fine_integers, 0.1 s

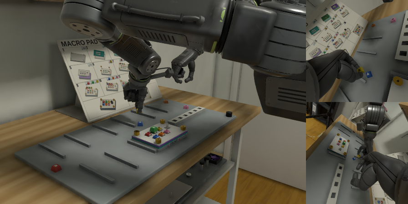R 440 -130 138, 0 0 -100, 36 93 0, 4, tips 15 27 90, 15 52 92, 6 36 62, -8 34 55, -18 33 50. L 514 14 68, -1 1 -100, -83 55 1, 3, tips 13 -29 104, 13 -51 105, 6 -37 54, -8 -33 49, -17 -32 45. Base. Camera -41 673 361, 58 -76 -30, -79 -61 3
44035,-12959,13820,-5792,-30869,-67,398,1453,2723,9019,1489,5156,9157,567,3608,6168,-826,3355,5511,-1825,3315,5004,51351,1390,6825,14824,-27651,-199,263,1261,-2865,10399,1304,-5128,10473,580,-3650,5398,-802,-3336,4943,-1712,-3222,4533,0,0,0

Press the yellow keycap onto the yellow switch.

44061,-12955,13813,-5797,-30873,-44,385,1459,2727,9019,1445,5152,9154,566,3611,6164,-827,3355,5517,-1811,3323,5007,45195,3237,6999,19246,-24850,-92,0,1371,-4032,10025,1473,-4107,10119,573,-3651,5389,-811,-3342,4905,-1732,-3288,4497,-4,0,0
